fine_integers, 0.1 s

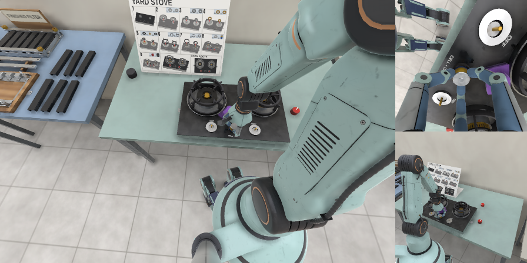R 261 -51 74, 0 -1 -100, 95 -32 0, 27, tips 0 -21 145, 19 11 146, -19 11 146. Base. Head -17 66. Camera 32 192 664, 39 -12 -91, -30 -96 0
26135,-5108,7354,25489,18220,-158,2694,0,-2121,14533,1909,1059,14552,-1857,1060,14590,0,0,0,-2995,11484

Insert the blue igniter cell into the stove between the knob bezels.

26136,-5107,6854,25488,18223,-160,1241,0,-864,13937,133,159,13574,-53,66,13598,17,-9,-2,-3013,11459
